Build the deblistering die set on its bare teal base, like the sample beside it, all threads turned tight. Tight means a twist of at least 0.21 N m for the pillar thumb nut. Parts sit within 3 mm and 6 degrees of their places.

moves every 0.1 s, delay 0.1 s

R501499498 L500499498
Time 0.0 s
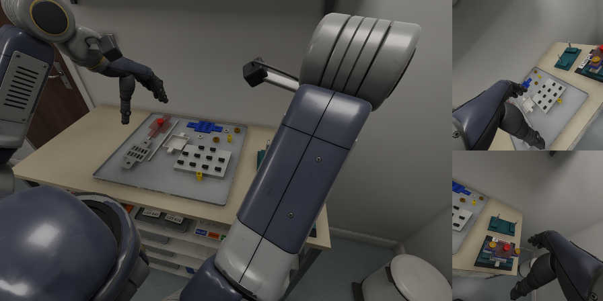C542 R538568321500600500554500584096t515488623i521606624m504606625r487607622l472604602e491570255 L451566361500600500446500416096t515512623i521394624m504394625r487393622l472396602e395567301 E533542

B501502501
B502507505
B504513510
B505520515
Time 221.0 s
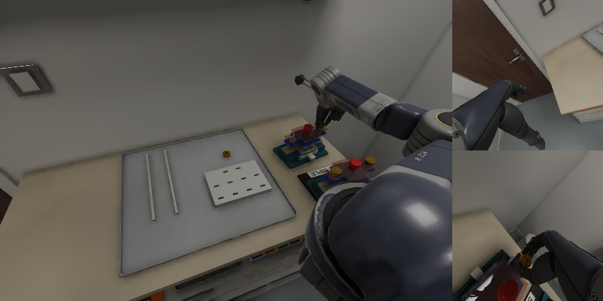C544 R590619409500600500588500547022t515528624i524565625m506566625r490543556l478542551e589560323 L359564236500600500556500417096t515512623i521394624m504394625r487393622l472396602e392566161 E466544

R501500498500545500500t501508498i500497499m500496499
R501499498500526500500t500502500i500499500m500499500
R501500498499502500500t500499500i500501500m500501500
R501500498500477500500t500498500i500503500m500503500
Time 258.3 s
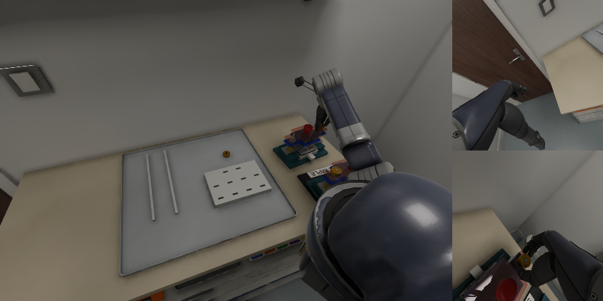C544 R590619409501600499561500579032t515524625i524570625m507570625r490542557l478541552e586595313 L359564235500600500556500417096t515512623i521394624m504394625r487393622l472396602e392566161 E466544

R500499499501449501500r500499504
R501499499501450501500r500500503
R501499499500451501500r500500502l500500502e506485505
R501499500500453501500r500500502
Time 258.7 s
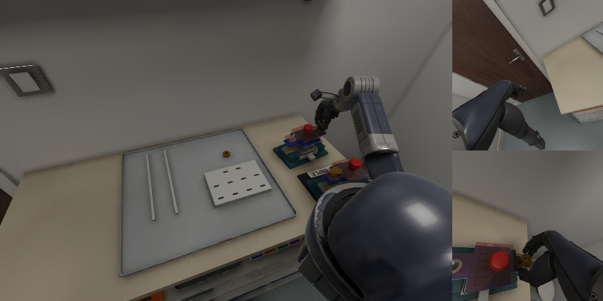C544 R590619408501600500490500600032t515523625i524570625m507570625r490541562l479539556e590593311 L359564236500600500556500417096t515512623i521394624m504394625r487393622l472396602e392566161 E466544

R501499500501455500500r500500502l500500502
R500499499501463500500t500506500i500495500m500494500r500500503l500500503
R499499499501481500500
Ri500495500
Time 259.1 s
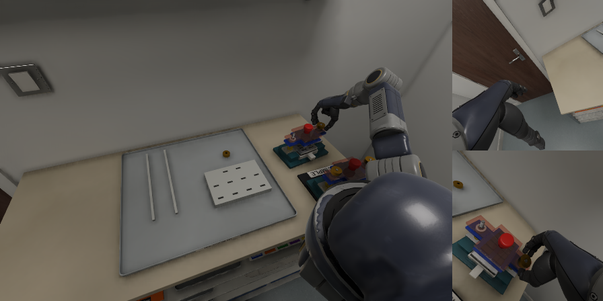C544 R590619408500600501436500577026t515526625i524567626m507566626r490541565l478539559e587584319 L359564236500600500556500417096t515512623i521394624m504394625r487393622l472396602e392565161 E466544

Rt500505499i500499500m499499499l501500500
R500500498500507500500t501512497i499497499m499496498r500500497l501500497
R500500499500524500500t501514496i499495498m499495497
R500499499500539500500t502512497m500495498
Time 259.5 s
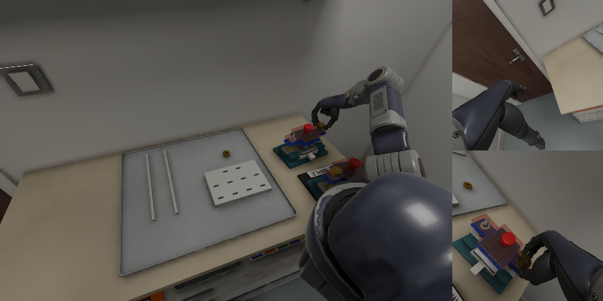C544 R590619408500600500443500582023t514528624i524566625m506566625r490541564l479539558e588588316 L359564235500600500556500417096t515512623i521394624m504394625r487393622l472396602e392566161 E466544

R500499499500545500500t502513497i499494499m500493498r500500497l501500497e506520479
R500499499500547500500t502515496i499493498m500492497
R500499499500549500500r500500497
R500499499500551501500t502512497i499494499m500493498r500500497l500500498
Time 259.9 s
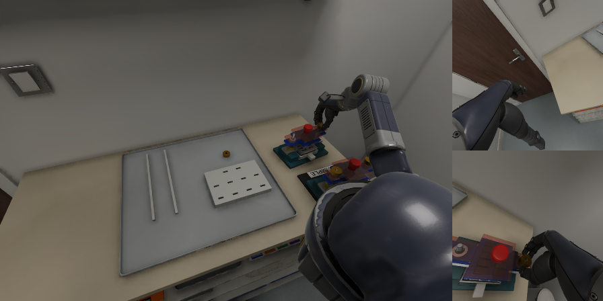C544 R590619408501600500507500600022t514529624i524565625m506566625r490540561l479539555e589595310 L359564236500600500556500417096t515512623i521394624m504394625r487393622l472396602e392566161 E466544

R501499499500552500500t502509498i499496499m500494498l500500498e489497516
R501499499500551500500t503509498r500501497l500500498
R501499499500551500500t503507498m500495498l500501498
R501499499500552500500t503506498i500497499r499501499e473483534
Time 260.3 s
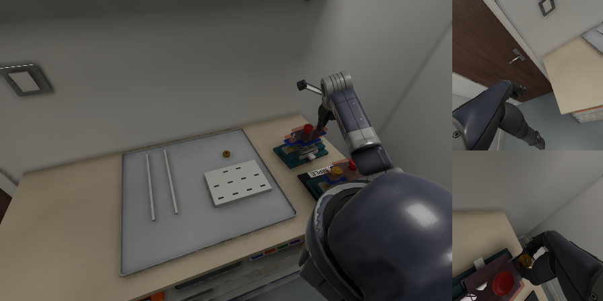C544 R590619409500600500574500567022t514528624i524565625m507566625r491541558l479539553e582593319 L359564235500600500556500417096t515512623i521394624m504394625r487393622l472396602e392566161 E466544

R501499499500552500500r499502499
R501499498500549499500t502506499m499495499r499501500l500501500
R500499497500532499500t501503500i499499500m500498500r501500500
R500499498500510500500t501500500i499500500m500502500l500499500
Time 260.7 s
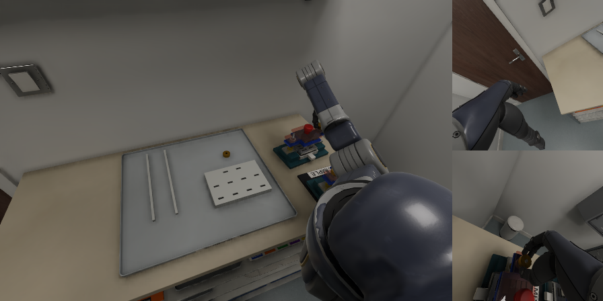C544 R590619408501600499600499498022t513528624i524566625m506565625r490542557l478541552e570584332 L359564235500600500556500417096t515512623i521394624m504394625r487393622l472396602e393566161 E466544

R501499500500484500500t501498500i499502500m501504500
R501499500500463500500t501497500i500503500m500505500e530518473
R501500499500453501500t501497500i500503500m500505500
R500500498500451501500m500502500
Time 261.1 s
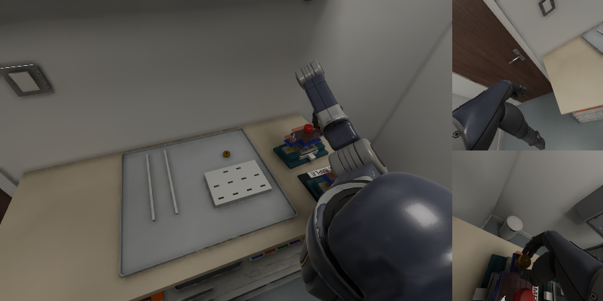C544 R590619408501600499595499532028t514525624i524568625m507569625r491541557l478539552e579590323 L359564235500600500556500417096t515512623i521394624m504394625r487393622l472396602e392566161 E466544

R500499499501451500500m500501500r499499502l501500501
R500499499501451500500r499498503l501499502e521509472
R500499499500451500500i500501500r499499506l500500504
R500499499500454501500l500500504
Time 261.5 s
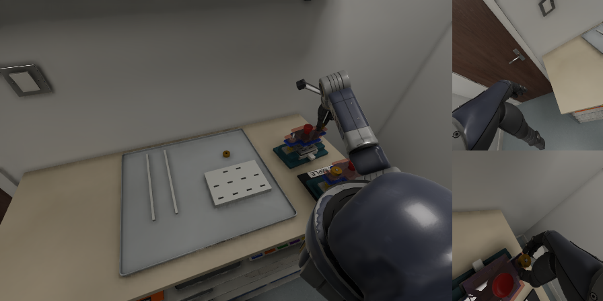C544 R590619408501600499548500588031t515524624i524569625m507571625r490540559l479539553e588595311 L359564236500600500556500417096t515512623i521394624m504394625r487393622l472396602e392566161 E466544

R501499500501470501500r500500503
Rr500500502
Rr500500502l500500502
Rr500500502
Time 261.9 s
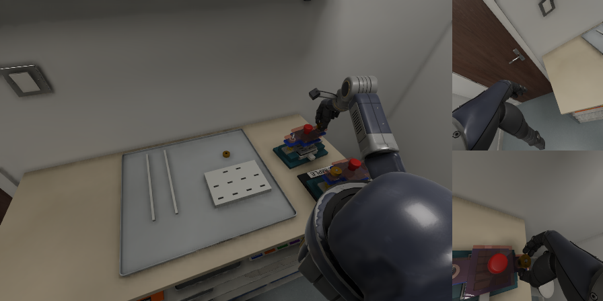C544 R590619409501600500514500599032t515524624i524570625m507571625r490540564l479539557e589595310 L359564236500600500556500417096t515512623i521394624m504394625r487393622l472396602e392566161 E466544

Rr500500502
Rl501500502
R501500498
R501501498
hold
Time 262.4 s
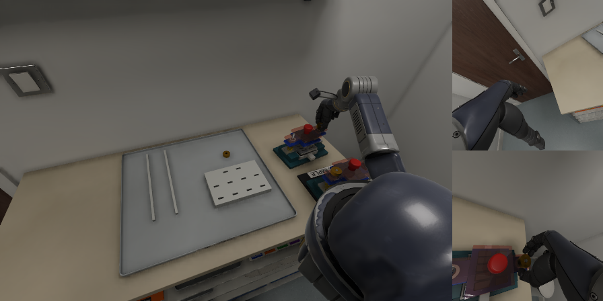C544 R590620408501600500515500599032t515524624i524570625m507571625r490540566l479539560e589595309 L359564236500600500556500417096t515512623i521394624m504394625r487393622l472396602e392566161 E466544

hold
hold
R500499499500499500500t500505500i500495500m499495500
hold
Ri500495500m500495500
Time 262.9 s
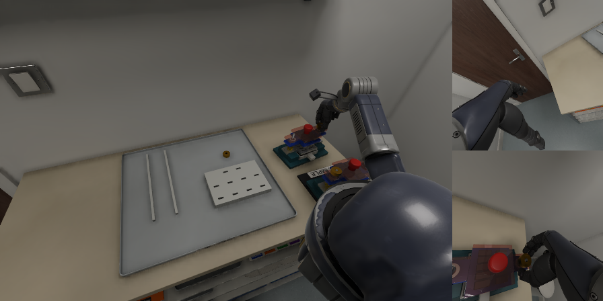C544 R590620408501600500514500599028t515526624i524568625m506569625r490540566l479539560e589595309 L359564236500600500556500417096t515512623i521394624m504394625r487393622l472396602e392566161 E466544

Rt500499500i500499500m500495500
Rt501505499i500497499m500498499
Rt502518495i499491498m500493497r500501498l500500498
Rt503530489i498485495m499488494r500500497l500500497
R500499499500502500500t504533486i498484494m499485493
R500499499500507500500i497483494r500500497l501500497
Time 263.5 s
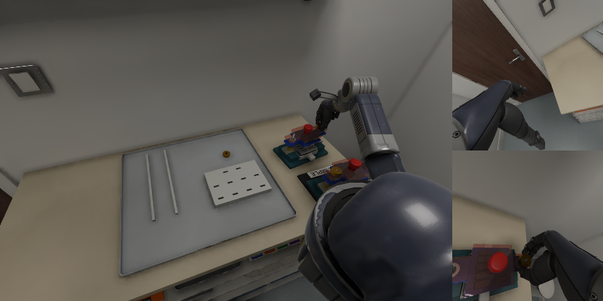C544 R590620408501600500514500599021t514529624i524565625m506565625r490540564l479539558e589595309 L359564236500600500556500417096t515512623i521394624m504394625r487393622l472396602e392566161 E466544

R501499499501513500500t505532487m500485494r500500497
R501499499501516500500l501501498e500499502
R501499499500517500500r500500497l500500498
R502499499500517500500
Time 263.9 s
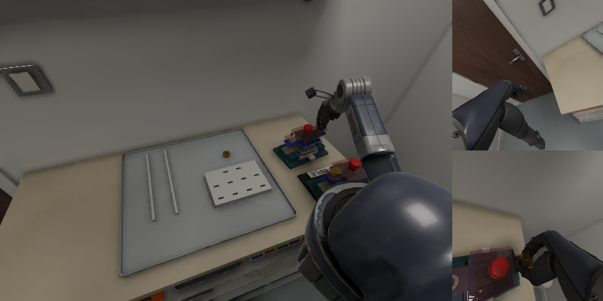C544 R590620408500600501533499594021t512529624i524564625m506566625r490540561l479539555e589595310 L359564236500600500556500417096t515512623i521394624m504394625r487393622l472396602e392566161 E466544

R502499499500517500500t508532487m499483493r500501497l500500498
R502499498500517500500
R502499498500518500500
R502499498499518500500t509532487i498485495r499501498l500501499
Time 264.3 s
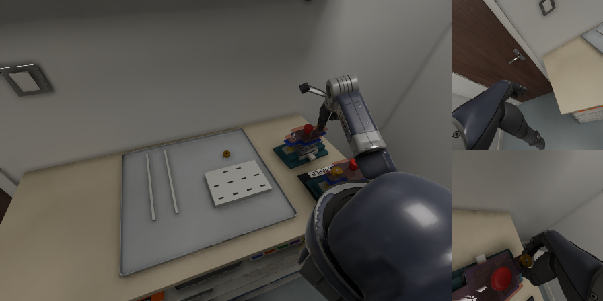C544 R590620408500600501555499583020t512529624i524564625m507566625r490541558l479540553e587595313 L359564235500600500556500417096t515512623i521394624m504394625r487393622l472396602e392566161 E466544

R502499498499516500500
R502499498500510500500
Rt510532486r500501499l500501499
hold
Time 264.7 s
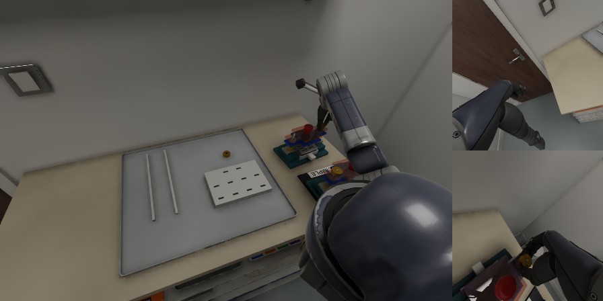C544 R590619408500600501569499572020t512529624i525563625m507566625r490542556l478541552e585595315 L359564235500600500556500417096t515512623i521394624m504394625r487393622l472396602e393566160 E466544

hold
R501499499500500500500
hold
hold
hold
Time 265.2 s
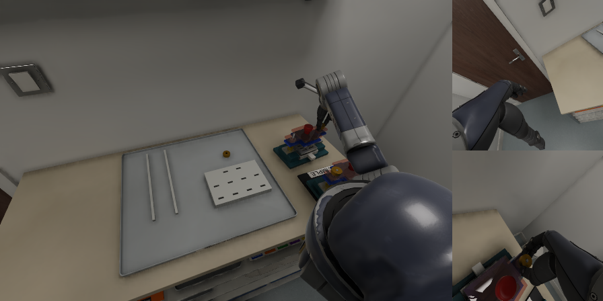C544 R590619409501600501569499572020t514530624i525563625m507566625r490542556l478541551e585595316 L359564235500600500556500417096t515512623i521394624m504394625r487393622l472396602e392566161 E466544

R501499499t509532487m498482492r500501500
hold
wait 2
R502499498t507523492i498490497m500488495
R503499497t502507498i499497499m500496499
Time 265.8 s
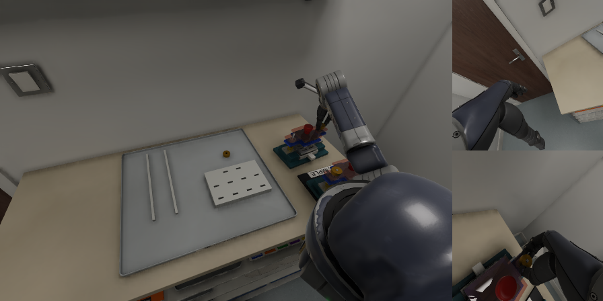C544 R590619409500600501569499572020t515530624i524563625m505566625r490543556l478541551e585595316 L359564235500600500556500417096t515512623i521394624m504394625r487393622l472396602e392566161 E466544

Rt499499500i500501500m500501500
R502499498499501500500t499498500i500502500m500502500
Rt499497500i500503500m500503500
R501500498500497500500t499496500i500504500m500505500
